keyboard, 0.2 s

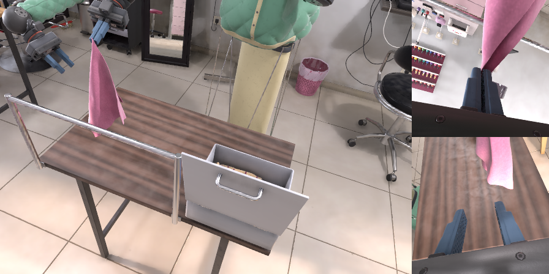R -451 614 957, 72 64 -28, -35 0 -94, 40. L -293 443 855, -28 42 -86, 96 12 -25, 2. Camera 1653, 7 69 72, 100 -10 0

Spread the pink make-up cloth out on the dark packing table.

L> a1 k3 e2 l1 z2
